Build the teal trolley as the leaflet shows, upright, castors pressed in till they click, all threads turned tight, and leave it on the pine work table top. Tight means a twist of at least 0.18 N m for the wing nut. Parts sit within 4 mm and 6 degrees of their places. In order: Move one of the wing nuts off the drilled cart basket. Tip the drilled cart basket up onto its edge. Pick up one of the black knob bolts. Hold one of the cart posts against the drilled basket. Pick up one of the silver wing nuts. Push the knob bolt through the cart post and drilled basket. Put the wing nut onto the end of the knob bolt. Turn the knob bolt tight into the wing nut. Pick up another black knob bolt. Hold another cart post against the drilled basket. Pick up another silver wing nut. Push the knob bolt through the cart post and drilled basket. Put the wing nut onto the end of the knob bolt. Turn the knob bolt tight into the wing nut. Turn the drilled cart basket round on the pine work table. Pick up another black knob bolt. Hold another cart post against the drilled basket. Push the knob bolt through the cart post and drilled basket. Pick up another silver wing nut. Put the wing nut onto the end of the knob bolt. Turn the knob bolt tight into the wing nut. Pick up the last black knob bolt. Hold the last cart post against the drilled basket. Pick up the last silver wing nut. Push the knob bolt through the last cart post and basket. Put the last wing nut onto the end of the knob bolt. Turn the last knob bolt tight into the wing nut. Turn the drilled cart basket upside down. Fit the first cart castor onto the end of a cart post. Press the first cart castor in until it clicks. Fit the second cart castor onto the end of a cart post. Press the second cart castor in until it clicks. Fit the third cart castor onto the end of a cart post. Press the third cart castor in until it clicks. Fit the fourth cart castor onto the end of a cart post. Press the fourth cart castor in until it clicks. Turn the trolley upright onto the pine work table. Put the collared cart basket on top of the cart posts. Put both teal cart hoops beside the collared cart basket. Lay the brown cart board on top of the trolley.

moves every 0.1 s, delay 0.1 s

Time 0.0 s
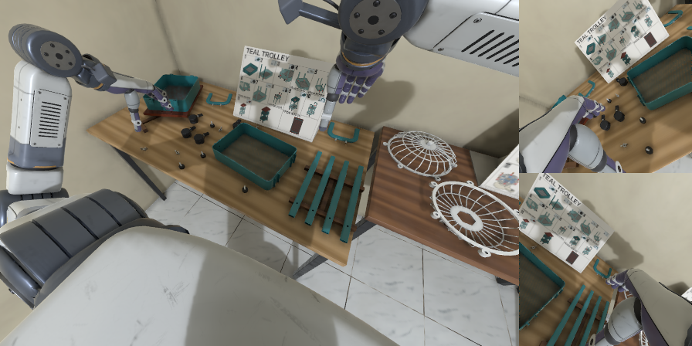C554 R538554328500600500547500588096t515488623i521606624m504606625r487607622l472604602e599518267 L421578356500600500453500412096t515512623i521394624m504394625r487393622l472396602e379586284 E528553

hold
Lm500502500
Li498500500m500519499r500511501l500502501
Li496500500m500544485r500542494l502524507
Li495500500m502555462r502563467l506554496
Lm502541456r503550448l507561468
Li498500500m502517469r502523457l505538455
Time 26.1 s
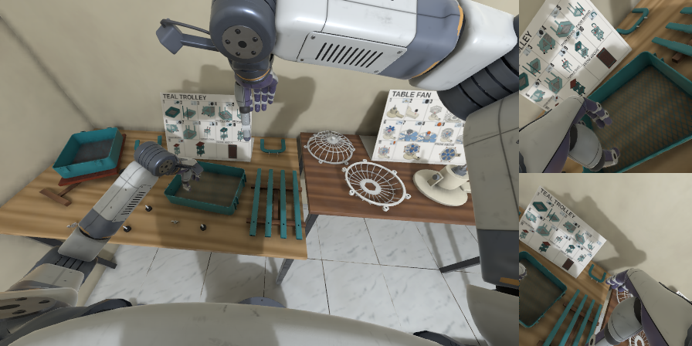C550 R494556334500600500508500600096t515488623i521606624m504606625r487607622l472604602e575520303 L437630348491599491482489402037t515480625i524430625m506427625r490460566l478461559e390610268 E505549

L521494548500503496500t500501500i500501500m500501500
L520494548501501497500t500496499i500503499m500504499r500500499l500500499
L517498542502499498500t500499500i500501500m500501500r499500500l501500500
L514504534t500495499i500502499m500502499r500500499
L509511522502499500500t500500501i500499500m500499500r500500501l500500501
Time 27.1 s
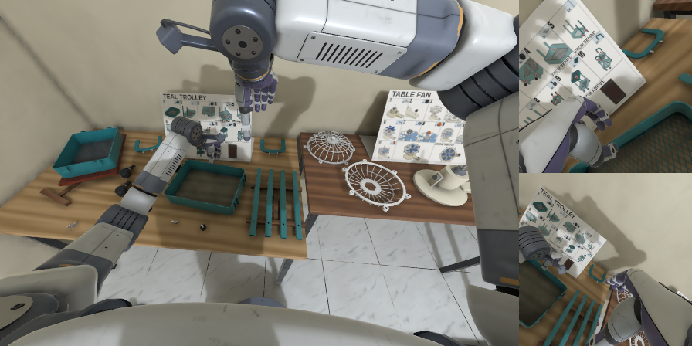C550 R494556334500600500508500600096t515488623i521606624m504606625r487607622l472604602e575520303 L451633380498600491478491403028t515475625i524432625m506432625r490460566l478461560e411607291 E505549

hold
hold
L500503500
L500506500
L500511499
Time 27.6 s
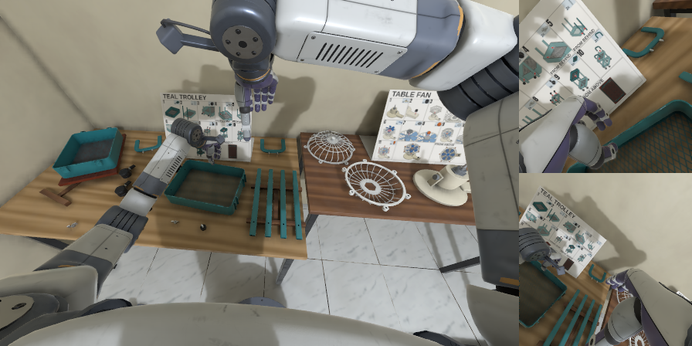C550 R494556334500600500508500600096t515488623i521606624m504606625r487607622l472604602e575520303 L450634380498600492478491403028t515475624i524432625m506431625r490460566l478461560e410608291 E505549

L500515498
L500517498
L499516499
L499513499
L500508499
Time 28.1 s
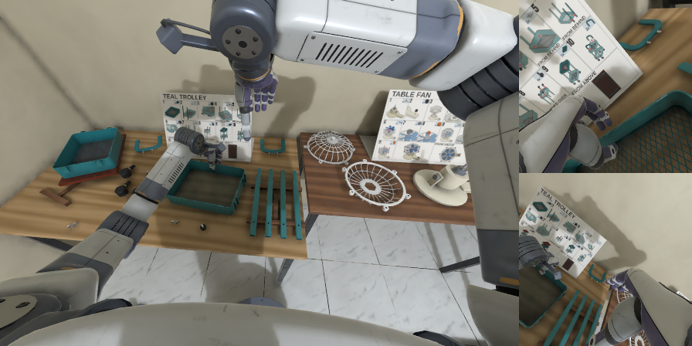C550 R494556334500600500508500600096t515488623i521606624m504606625r487607622l472604602e575520303 L450642379498600491478491403028t515475624i524432625m506431625r490460566l478461560e411611288 E505549

hold
L500501500
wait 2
Lt500496500i500503500m500504500
hold
Lt500496500i500504500m500504500
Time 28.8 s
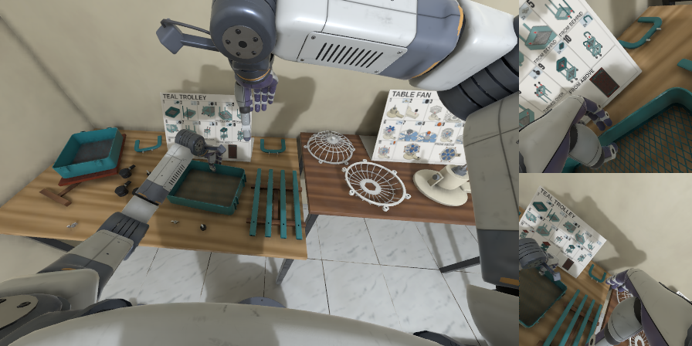C550 R494556334500600500508500600096t515488623i521606624m504606625r487607622l472604602e575520303 L450643379498600492478491403027t515474624i524433625m506432625r490460566l478461560e411611287 E505549

Lt500496500i500504500m500504500
Lm500504500
Lt500497500i500504500m500504500
Lt500497500i500504500m500504500
Lt500497500i500504500m500504500
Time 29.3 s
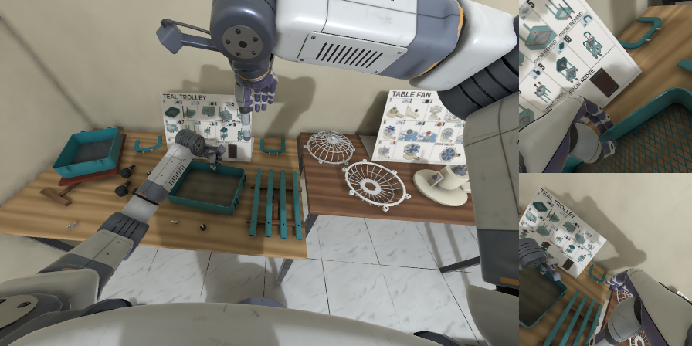C550 R494556334500600500508500600096t515488623i521606624m504606625r487607622l472604602e575520303 L450643379498600492478491403015t515468624i524438625m506439625r490460566l478461560e411611287 E505549

Lt500496500i500504500m500504500
Lt500496500i500504500m500504500
Lt500496500i500504500m500504500
Lt500496500i500504500m500504500
Lt500496500i500505500m500499500
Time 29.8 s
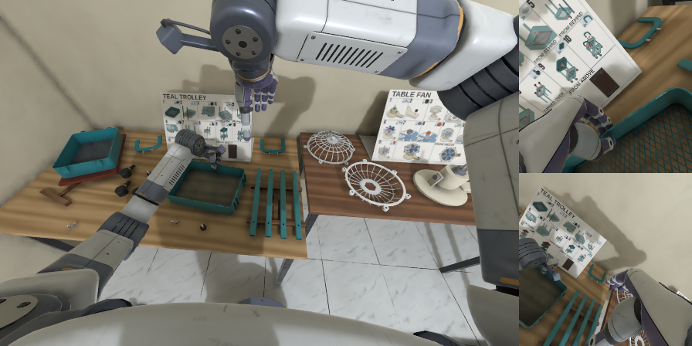C550 R494556334500600500508500600096t515488623i521606624m504606625r487607622l472604602e575520303 L450643379498600492478491403003t515463624i524445625m506445625r490460566l478461560e411611287 E505549

Lt500498500i500499500m500499500
Lt501488495i498506497m500507496r500500498l501500499
Lt503475488i497513494m499514493r500500497l501500497
Lt504467481i496518491m498518490
Lt504468483m498516491r500500497l501500497
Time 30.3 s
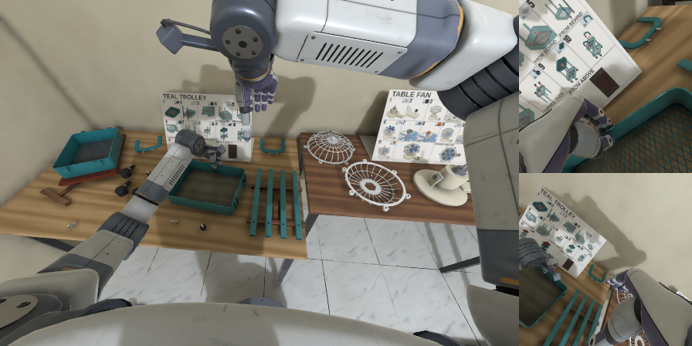C550 R494556334500600500508500600096t515488623i521606624m504606625r487607622l472604602e575520303 L450643379498600492478491403000t515459624i524446625m507446625r490460565l479461559e411611287 E505549

Lr500500497l501499497
Li498517492r500500497
Lr500500497l500500498
L500499500r500500497l500500498
L500494499502500500500
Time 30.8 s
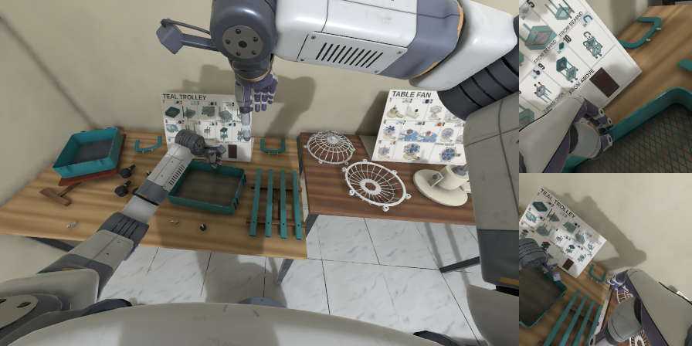C550 R494556334500600500508500600096t515488623i521606624m504606625r487607622l472604602e575520303 L450643379498600492478492403000t516459624i525447625m507447624r490460560l479460554e411611287 E505549

L500487498505500499500t503468482i494515493r500499498l500499498
L499477498510499498500
L499469497514499498500
L499464495516499498500m498514492r499499499l500499499
L498465494517499497500
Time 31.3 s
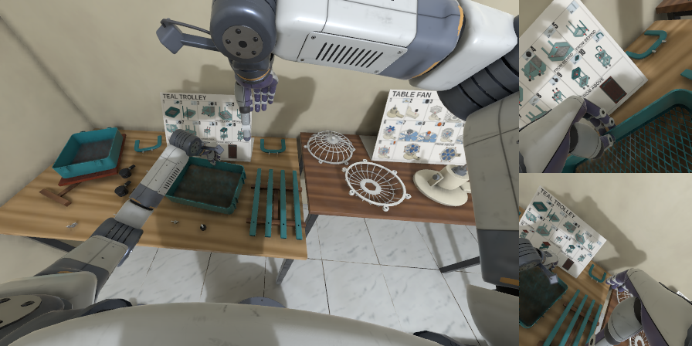C550 R494556334500600500508500600096t515488623i521606624m504606625r487607622l472604602e575520303 L450633379500600509480509402000t516460624i528449624m507448624r490459557l479460552e405613281 E505549

L498468493518499497500t504466481r500499499l500499499
L498471492518499497500
L498473491518499497500
L497474491518499498500r499499499
L497476489518499498500
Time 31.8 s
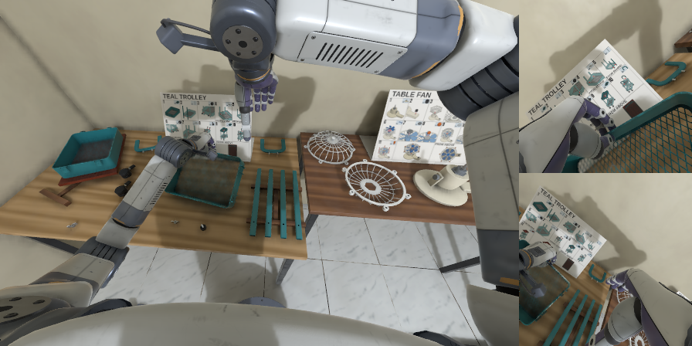C550 R494556334500600500508500600096t515488623i521606624m504606625r487607622l472604602e575520303 L449618376505592539483539409000t516461624i528449624m507448624r490458556l478458551e401616272 E505549

L498479488518499497500
L498482488518499497500
L498483488518499497500
L498486487518498498500
L498488486518498498500
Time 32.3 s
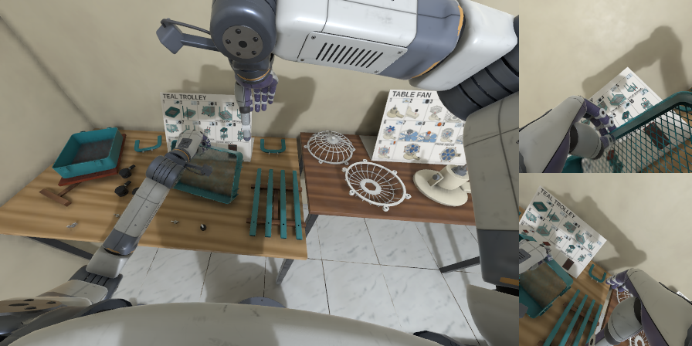C550 R494556334500600500508500600096t515488623i521606624m504606625r487607622l472604602e575520303 L448606371508571570488570430000t516461624i527450624m507448624r489458556l478458551e403625253 E505549

L498490486518499498500
L497491486518499497500t505464481i492514493m498513493r500499500
L498494485518498497500
L498497485519498498500
L499500485519499498500i494513493m503513492
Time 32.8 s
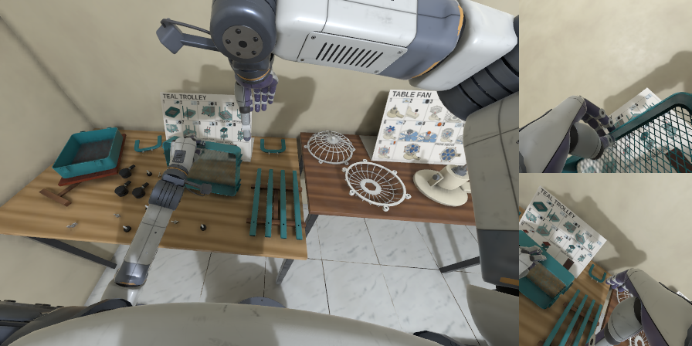C550 R494556334500600500508500600096t515488623i521606624m504606625r487607622l472604602e575520302 L446601365509546588493589454000t515462624i525450624m502449624r490457556l478458551e416632239 E505549

L499501486518499497500
L499503486517499497500t505464480i494515492m502510494
L499504488515499498500
L499503491512499498500
L500501494508499499500t504465481i500513494m497511494
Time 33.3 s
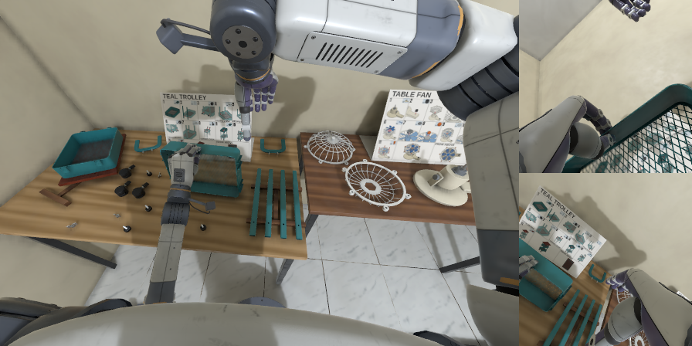C550 R494556334500600500508500600096t515488623i521606624m504606625r487607622l472604602e575520303 L445602358508515599498599485000t517461624i520449624m508449624r490457556l478458551e440637228 E505549

hold
L500498499
Lt504465481i498515493m502513493
L500499499
hold
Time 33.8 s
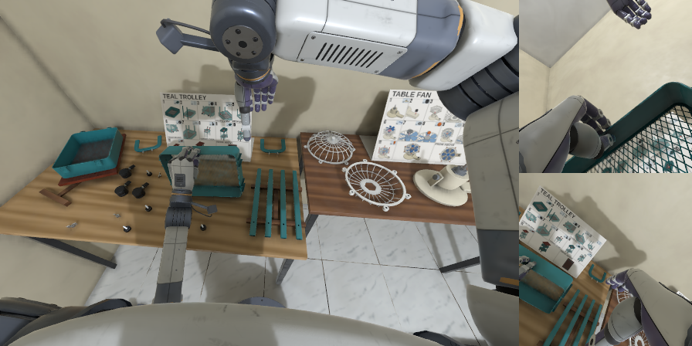C550 R494556334500600500508500600096t515488623i521606624m504606625r487607622l472604602e575520303 L445602356507509599499600491000t517460624i519448624m505449625r490457556l478458551e444637227 E505549

L501498503t502466481i502514493m498511493
L501498508501501501500
L501498514501500502500
L501498518500500503500
L501499518500500503500t502466481m501512493
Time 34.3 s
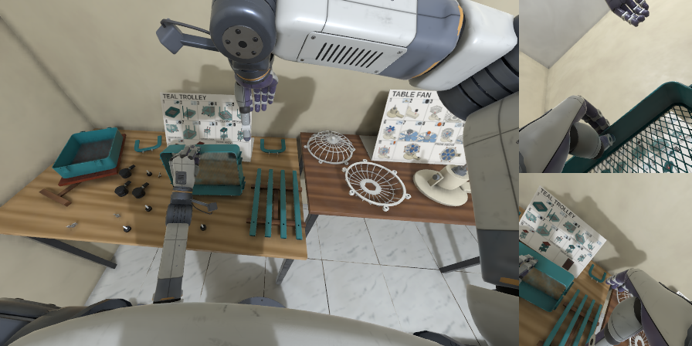C550 R494556334500600500508500600096t515488623i521606624m504606625r487607622l472604602e575520303 L445602361507508599497600492000t516460624i520448625m504449624r490457556l478458551e443637233 E505549

L501501515501500503500
L501503506502500502500
L500504497504500501500t501466481
L499504488507500500500
L499504483509500499500e508500490
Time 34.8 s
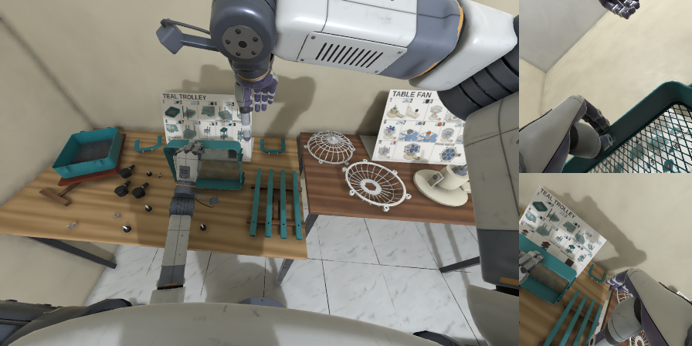C550 R494556334500600500508500600096t515488623i521606624m504606625r487607622l472604602e575520302 L445604365507504600493600496000t516460624i520448624m505449624r490457556l478458551e444637236 E505549

L498504481510500499500e502500490
L498503483510500499500t500467482e497500492
L499502488508500499500e496500495
L499501492505500499500e497500497
Le498500499
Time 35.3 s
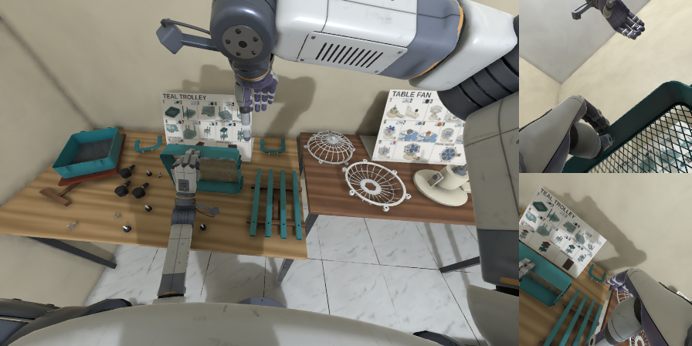C550 R494556334500600500508500600096t515488623i521606624m504606625r487607622l472604602e575520303 L445605357507489599494599512000t516460624i520448624m505448625r490457556l478458551e444637232 E505549

Lt499467481
L500499500
hold
L500500500t499474488i500513495m500510495
Lt499491497i500504499m500504499
Lt500501500i500499500m500499500
Lt500503500i499497500m500497500
L500500500t500504499i499495499m500495499
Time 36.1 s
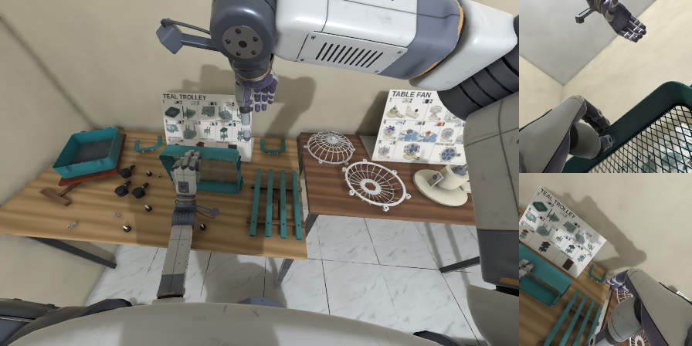C550 R494556334500600500508500600096t515488623i521606624m504606625r487607622l472604602e575520303 L444605356507487599494599514000t516462624i520446625m504447625r490457556l478458551e443637232 E505549

Lt500515500i500484500m501484500r500502503l500501504
Lt500516500i502487500r500501503l500501503
Lt500511501i503491501m502490501r500502507l501502506
Lt500502500r500500504l500501503
Li502499500r500500504l500500503
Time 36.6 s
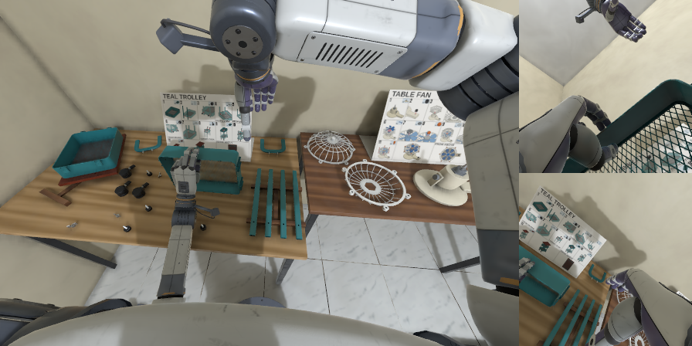C550 R494556334500600500508500600096t515488623i521606624m504606625r487607622l472604602e575520303 L444605356507487599495599514031t515477624i521432625m505431625r490459560l478460555e443637232 E505549

Lr500500502l500500502
Lr500500502
Lr500500502
L500500498l501500501
L500501496r500501501e494500496
L499501490e488499490
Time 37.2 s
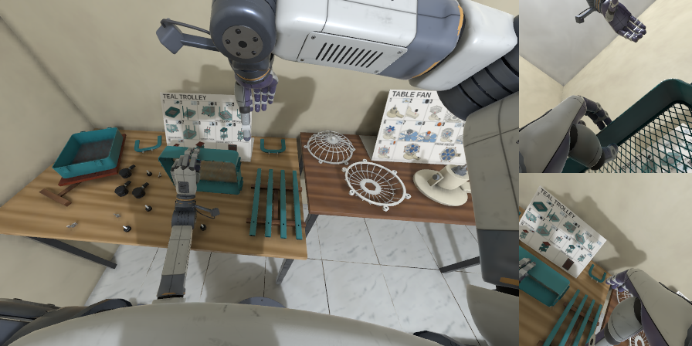C550 R494556334500600500508500600096t515488623i521606624m504606625r487607622l472604602e575520303 L444605356507487599494599514030t516476624i523431625m506431626r490459565l478461559e443637231 E505549

L499502484e486498483
L498503479e487497479
L498503477e487496477
L499502482e489496482
L500502488e492497488
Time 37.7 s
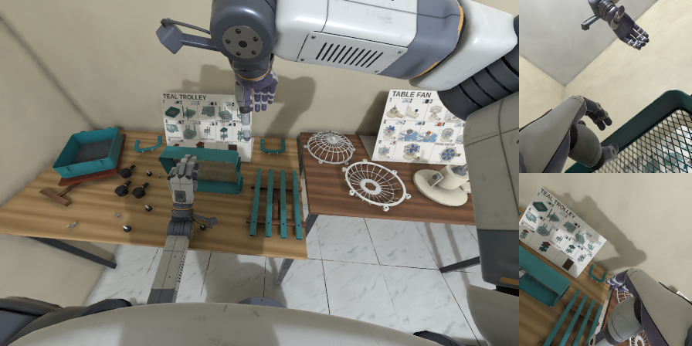C550 R494556334500600500508500600096t515488623i521606624m504606625r487607622l472604602e575520303 L444606347507487599495599513030t516476624i523431625m506431626r490460566l479461559e436636222 E505549

L500501494
hold
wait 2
Lt500504502i500495502m500504497
Lt499515503i498483503m499517486
Lt500527501i496473501m499524469
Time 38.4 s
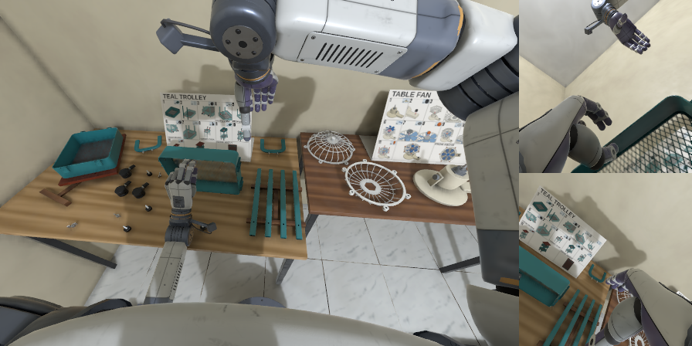C550 R494556334500600500508500600096t515488623i521606624m504606625r487607622l472604602e575520303 L444607343507487599494599514033t515478625i523427626m506434624r490460566l479461559e434635219 E505549

Lt500530498i495471497m500520460
Lt500522496i494481495m501507469
Lm501501481
hold
Li499497499m500501496
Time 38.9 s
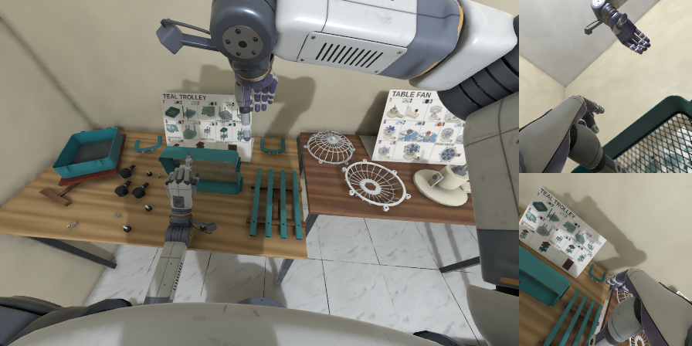C550 R494556334500600500508500600096t515488623i521606624m504606625r487607622l472604602e575520303 L444607343507487599495599514069t515511623i516398625m506456579r490460566l479461559e434635219 E505549

Lm500500498
hold
hold
hold
Rr500497501
Ri501500500m501500500r500476499l501488505
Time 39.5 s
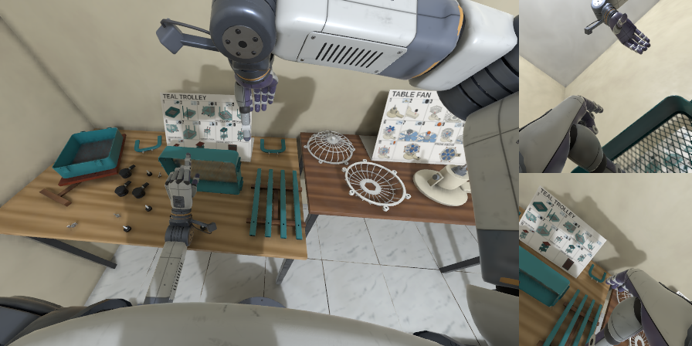C550 R494556334500600500508500600096t515488623i521606624m504606625r487606622l472604602e575520303 L444607343507487599495599514072t515512623i515395624m506456574r490460566l479461559e434635219 E505549

Ri502500500m502500500r501442481l504457504
Ri502500500r502441455l507438480
Rr502463451l505451456
Rr502490468l503479457
Rr501499489l500498479
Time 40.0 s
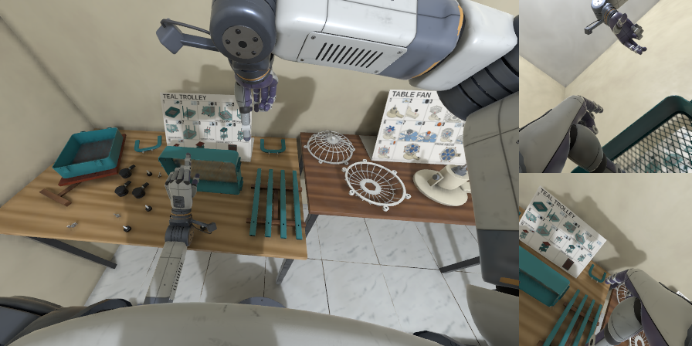C550 R494556334500600500508500600096t515488623i523606624m506606625r489540576l479538574e575520303 L444607343507487599495599514072t515512623i515395624m506456574r490460566l479461559e434635219 E505549

Rl501500495
Rr500500496l501501496
hold
Rr500500498l500500498
Rr500500499
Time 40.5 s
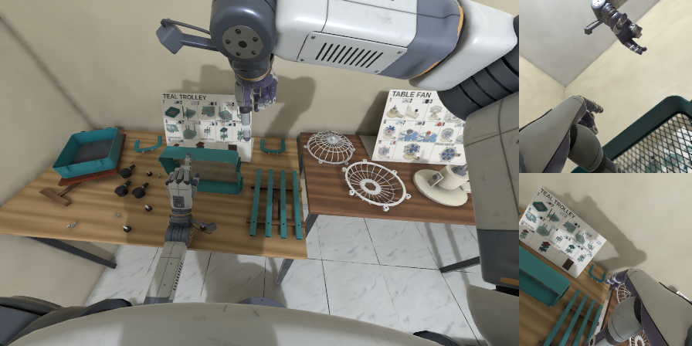C550 R494556334500600500508500600096t515488623i523606624m506606625r490540567l479539560e575520303 L444607343507487599495599514072t515512623i515395624m506456574r490460566l479461559e434635219 E505549

hold
hold
Rl500501500
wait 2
R500502501499499502500t500508501i500489501m500492500 L497493500498499501500t500486502i499507502e493499498
R500505501498499504500t500512501i500485501m500488500 L494485501496498501500t500483502i499511502e488498495
R500510501497498508500t500513501i501487500m500488500 L491474501492496501500t500485501i500511501e490497494
R500513502496497512500t500512500i501489500m500488500 L487465502489495502500t500489500i500511500e496498494
R501515503495496515500t500513500i500488500m500488500 L483460504486494503500t500489500i500509500e498499499
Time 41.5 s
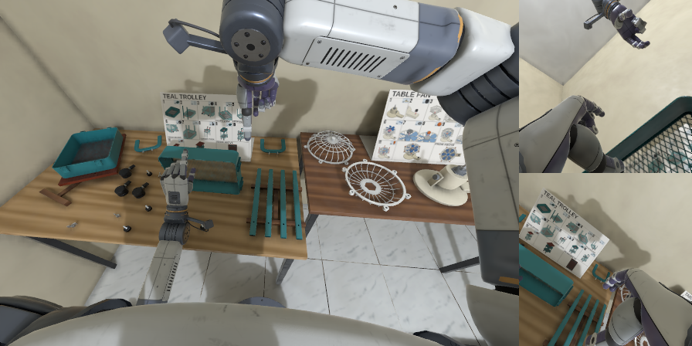C550 R494558334494600497506503600079t515499624i523591625m506595625r490540567l479539560e578523303 L441601344504493600493600507051t515497625i515406626m506456574r490460566l479461559e431635217 E505549

R502516502494496516500t500512500i500488500m500488500 L480460506485493502500t500487500i500510500e497501508
R503516502494497516500t500512500i500488500m500488500 L479466509484493502500t500488500i500510500
R503515501495497516500t500511500i500495500m500488500 L479474512484493503500i500510500
R505514499495497517500t500508500i500495500m501495500 L478482515485493502500t500498500i500506500e487501531
R507513498495498517500t500502500i500497500m501495500 L477489518484494502500t500499500i500506500e481499534
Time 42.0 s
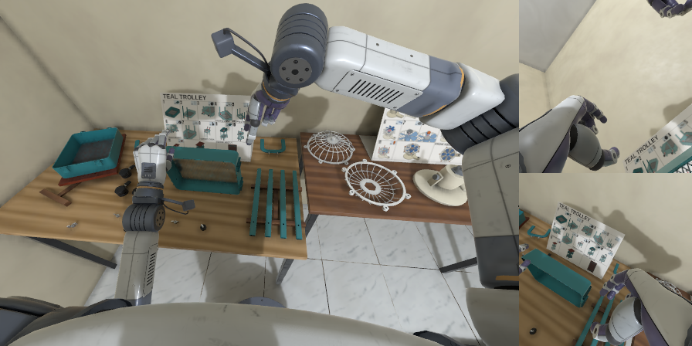C550 R494566335466593486497514599043t515517624i524574625m506576625r490540567l479539560e591538303 L430583348492521597489597478027t515480625i515421626m506456574r490460566l479461559e428635224 E505549

R508512497495499517500t500499500i500499500m500499500 L475497520484494502500t501494499i501509499m500500499e480497534
R508512496495499516500t500505499i500497499m500495499r500500499l500500499 L475504521484494501500t500500499i500503500m500500501e480494533
R510512494495499516500t500502500i500499500m500499500 L474510522483494501500t500501500m500500501e478492531
R512512494495500516500t500506499i500497500m500497499 L474513521483495501500e478490528
R513511495496501517500t500499500i500501500m500501500 L474515518483496500500
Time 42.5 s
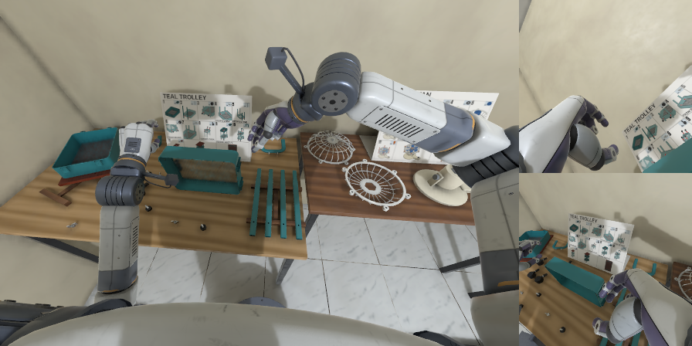C550 R498573332438574476488521597033t515523624i524571625m506571625r490540566l478539559e608558293 L415585360480552583491584446022t515479624i515428626m506456574r490460566l479461559e414631245 E505549

R514512495496501517500i500501500 L474515515483496500500
R516513494495502516500 L474513511483496500500
R517514495495504516500 L475512507483497499500
R518514496496506516500 L475511503483498498500
R519515497496506515500 L475510501483499497500
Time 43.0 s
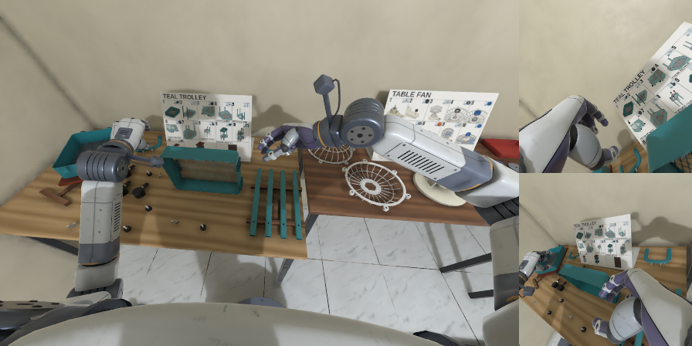C550 R505579329417550475486525596034t515522624i524571625m506571625r490540566l478539559e621572278 L401593365477575561496562422023t515480624i515427626m506456575r490460566l479461559e401623254 E505549

R519514498496507515500 L475511499483500497500
R520514499496509514500 L474515499483500496500
R521514499497510513500 L474520501483501495500
R522512497497510513500 L474526505484502495500
R524510493497511513500 L474533509485503495500
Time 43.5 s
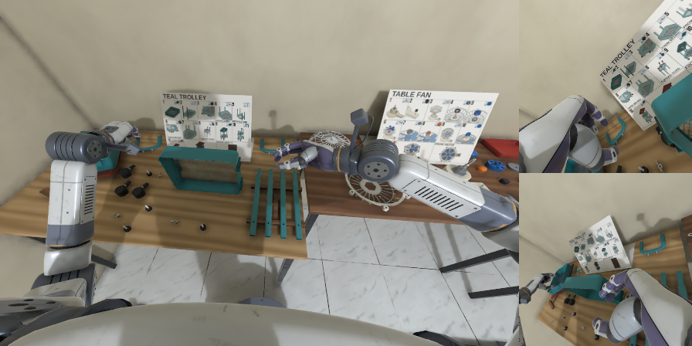C550 R515585329405527485493528596034t515522624i524571625m506571625r490540566l478539559e628577264 L388601364482591537499538407023t515480624i515427626m506456575r490460566l479461559e391615259 E505549

R525508490497511513500 L475540513486503494500
R524505486497510512500 L477543516488503494500
R522503484498509510500 L479545518489504494500
R517501487499507508500 L482544518491504495500
R510500491499504505500 L485542516493503496500
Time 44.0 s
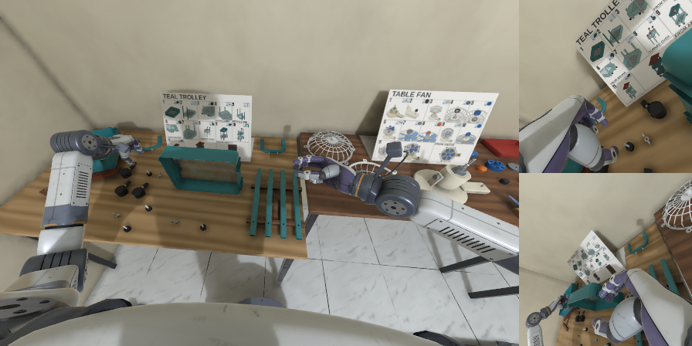C550 R528587323400503505506533594034t515522624i524571625m506571625r490540566l478539559e636577241 L375625372496599511495511401023t515480624i515427626m506456575r490460566l479461559e388608268 E505549

R504500496499502502500 L490536511496502497500
L494528506498501498500
L498518503
L500509501
L500504500
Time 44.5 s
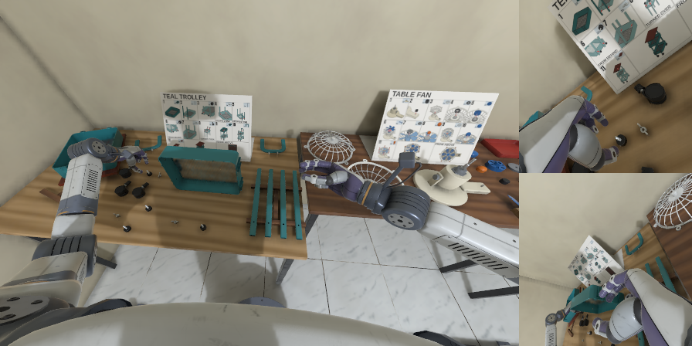C550 R530587321400500508508534594034t515522624i524571625m506571625r490540566l478539559e637577238 L371640375501600505492505400023t515480624i515427626m506456575r490460566l479461559e391607273 E505549

hold
hold
hold
L500502500
L500506500
L500511500
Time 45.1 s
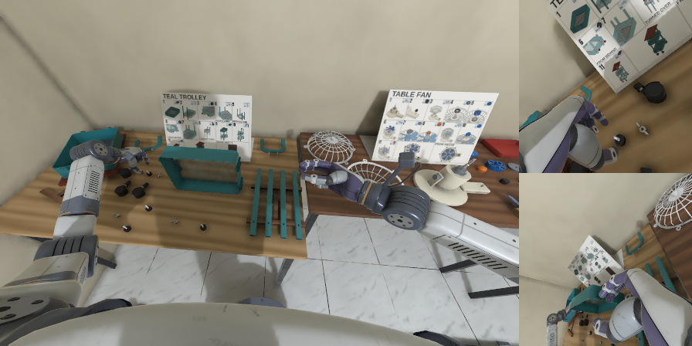C550 R530587321400500508508534594034t515522624i524571625m506571625r490540566l478539559e637577239 L371642376500600506493506400023t515480624i515427626m506456575r490460566l479461559e391608272 E505549

L500515500
L500517500
L500516500
L500512499
L500508500
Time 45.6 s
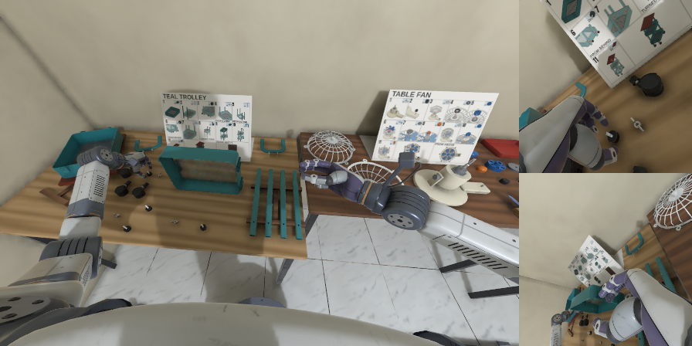C550 R530587321400501508508534594034t515522624i524571625m506571625r490540566l478539559e637577239 L371649376500600506492506400023t515480624i515427626m506456575r490460566l479461559e392609272 E505549

hold
hold
hold
Lt500494500i500507500
hold
Li500507500
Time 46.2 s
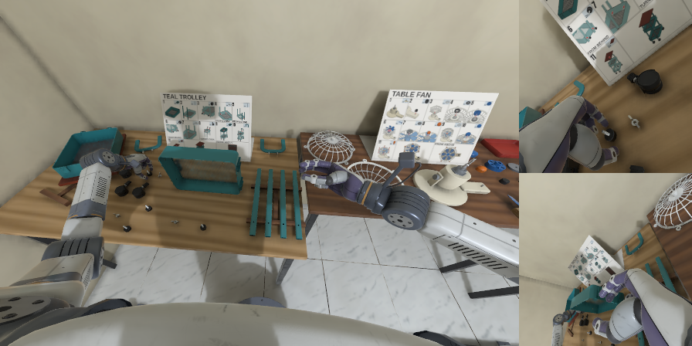C550 R530587321400500508508534594034t515522624i524571625m506571625r490540566l478539559e636577239 L371651376500600506493506400018t515477625i515432626m506456575r490460566l479461559e393610272 E505549

Lt500495500i500507500
Lt500495500i500507500
Lt500495500i501508500
Lt500494500i501508500
Lt500497499i500504499
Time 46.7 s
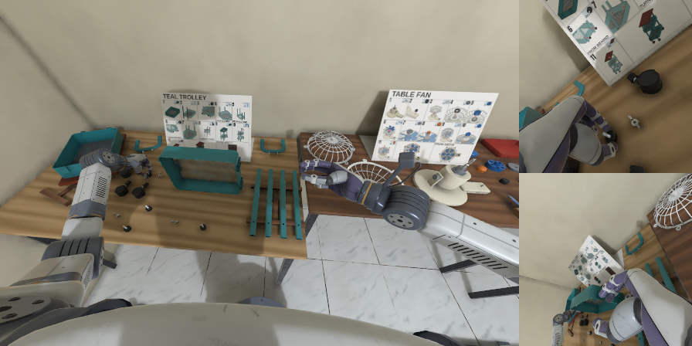C550 R530587321400500508508534594034t515522624i524571625m506571625r490540566l478539559e636577239 L371651376500600506493506400010t515473625i516440627m506456575r490460566l479461559e393610272 E505549

Lt501492498i501507497m500500498r500500499
Lt501489496i502511495m500500497r500500497l500500497
R500500500 Lt501488497i502510496m500500497l501500497
Li502510497m500500497r500500497
Lm500500497r500500497l501499498
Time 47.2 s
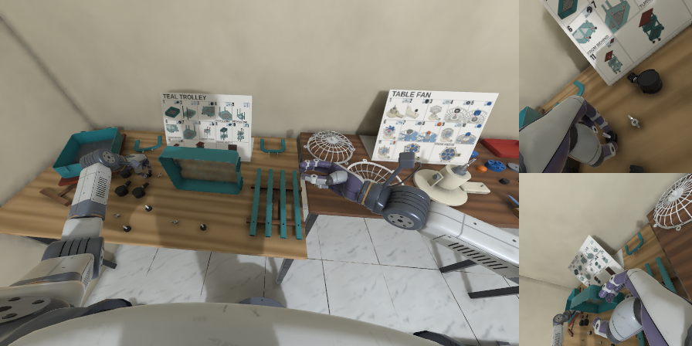C550 R530587321400500508508534594034t515522624i524571625m506571625r490540566l478539559e637577239 L371651376500600506493506400009t515472624i516442625m506456572r490460563l479460556e393610272 E505549

Lm500500497l500500498
Lm500500497r500500497l500500498
R499500501501500500500 L500499500m500500497r500499497l500500498
R498500501502500500500 L500496500
R495500500505500500500 L500488500m500500497r500499498l500499498
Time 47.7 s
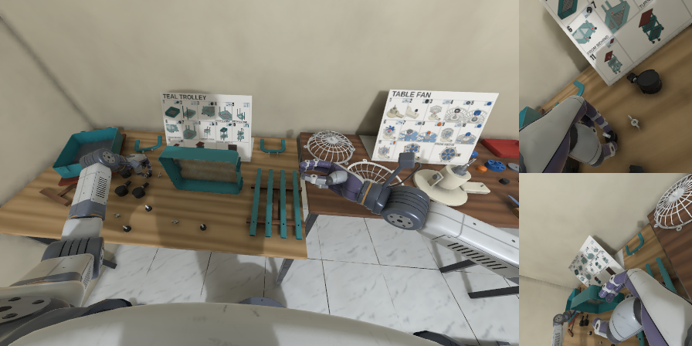C550 R530587321400500508508533594034t515522624i524571625m506571625r490540566l478539559e636578238 L371650375500600506492506400008t515472624i516442626m506456567r490459558l479460553e393609272 E505549

R491500500509500500500 L501479500500500501500
R487500500510500499500 L504472499502501503500
R486500501510500499500 L509469498503502506500t502489498m500499498r500499499l500499499e498502493
R485500501508500500500 L513467497505503509500
R486500501505500500500 L518465496508503512500
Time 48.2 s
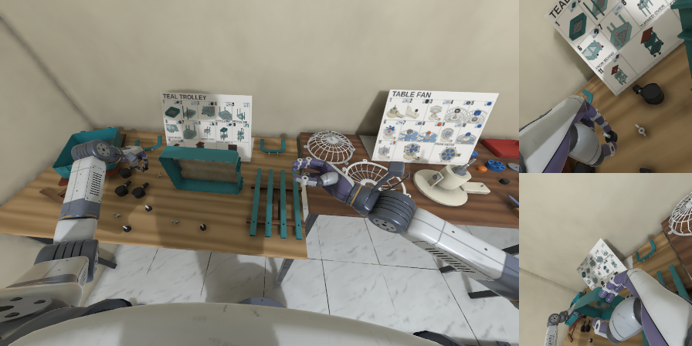C550 R524587321400500508507518598034t515522624i524571625m506571625r490540566l478539559e632589239 L373637375494599509490509401009t515472625i516442626m506455564r490458557l478459551e391609270 E505549

R488500501503500500500 L521465495509504515500m500500499r499499499
R491500501 L522466495509505515500
R495500501 L521469495509505514500
L521472494509505514500
L520474494510505514500
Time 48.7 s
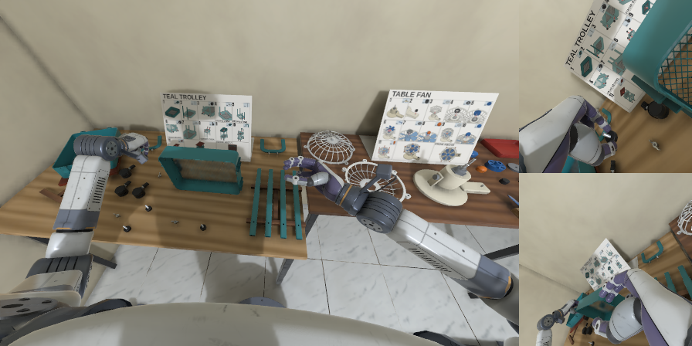C550 R519587322400500507507514599034t515522624i524571625m506571625r490540566l478539559e627597241 L384619373469591527478521405009t515472625i516442626m506455563r489457556l478458551e389611263 E505549

L520475493510505513500
L520478493510505513500
L520480493510505513500
L519483493510505513500
L519484492510506513500
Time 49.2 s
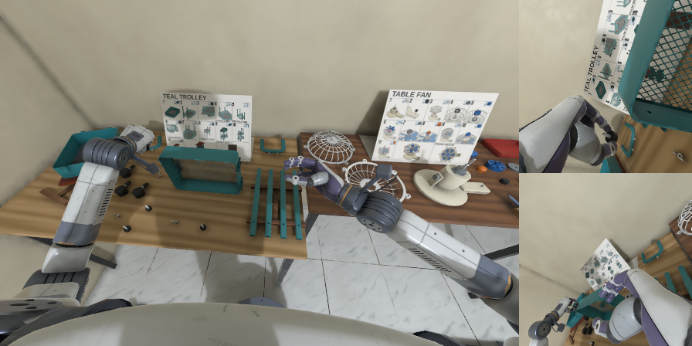C550 R519587322400500507507514599034t515522624i524571625m506571625r490540566l478539559e627597241 L394606370451574547463531412009t515472625i516442626m506455563r489457556l478458551e389614257 E505549

L520486491510506513500
L519489491510506513500
L519492491510506513500
L519493491510506513500
L519495490511506513500t503489497
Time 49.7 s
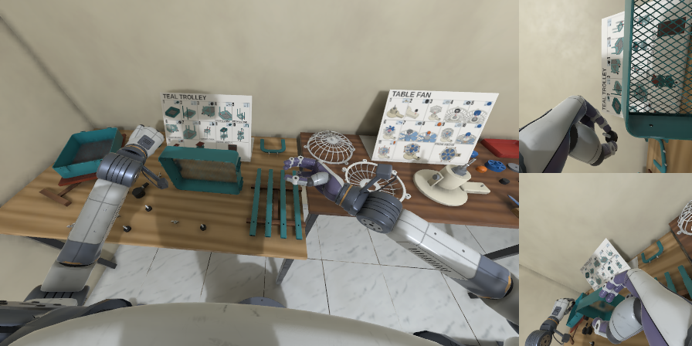C550 R519587322400500507507514599034t515522624i524571625m506571625r490540566l478539559e627597241 L404598366442550565445535424009t515472625i516442626m506455563r489457556l478458551e390617249 E505549

L518497490511506513500
L518498489510507513500
L518499490510507513500
L518500490510507513500
L519501490510507513500
